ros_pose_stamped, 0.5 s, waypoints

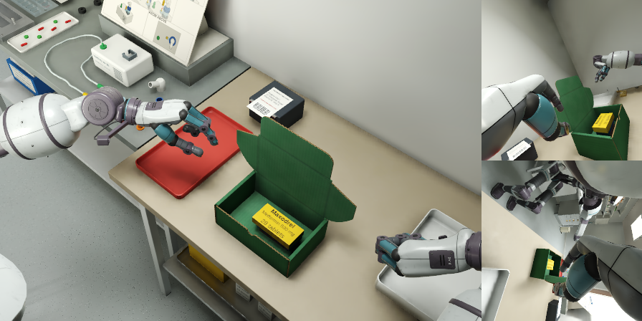R 821 -332 213, 43 64 -64, -83 56 0, 15, tips 22 33 153, 23 83 154, 9 54 93. L 766 145 187, 32 -66 -68, -50 50 -71, 16, tips 22 -33 153, 23 -84 155, 8 -54 92. Base. Camera 223 -467 1083, 48 44 -76, 67 -74 0
right_pose: {position: {x: 0.8205, y: -0.3318, z: 0.2125}, orientation: {x: -0.425, y: 0.800, z: 0.199, w: 0.374}}
right_gripper: {position: 0.0153}
right_thumb: {thumb_x: 0.0218, thumb_y: 0.0328, thumb_z: 0.1531}
right_index: {index_x: 0.0230, index_y: 0.0829, index_z: 0.1544}
right_middle: {middle_x: 0.0088, middle_y: 0.0541, middle_z: 0.0933}
left_pose: {position: {x: 0.7660, y: 0.1452, z: 0.1872}, orientation: {x: -0.309, y: 0.864, z: -0.396, w: 0.041}}
left_gripper: {position: 0.0160}
left_thumb: {thumb_x: 0.0215, thumb_y: -0.0326, thumb_z: 0.1533}
left_index: {index_x: 0.0227, index_y: -0.0838, index_z: 0.1550}
left_middle: {middle_x: 0.0081, middle_y: -0.0542, middle_z: 0.0925}
base: {forward: 0.0000, left: 0.0000, turn_left: 0.000}

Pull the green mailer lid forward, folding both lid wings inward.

right_pose: {position: {x: 0.8205, y: -0.3319, z: 0.2121}, orientation: {x: -0.425, y: 0.800, z: 0.199, w: 0.374}}
right_gripper: {position: 0.0154}
right_thumb: {thumb_x: 0.0216, thumb_y: 0.0321, thumb_z: 0.1532}
right_index: {index_x: 0.0229, index_y: 0.0833, index_z: 0.1545}
right_middle: {middle_x: 0.0087, middle_y: 0.0541, middle_z: 0.0934}
left_pose: {position: {x: 0.7879, y: 0.1861, z: 0.2015}, orientation: {x: -0.054, y: 0.910, z: -0.365, w: 0.188}}
left_gripper: {position: 0.0162}
left_thumb: {thumb_x: 0.0213, thumb_y: -0.0320, thumb_z: 0.1533}
left_index: {index_x: 0.0225, index_y: -0.0834, index_z: 0.1546}
left_middle: {middle_x: 0.0081, middle_y: -0.0543, middle_z: 0.0925}
base: {forward: 0.0000, left: 0.0002, turn_left: 0.000}
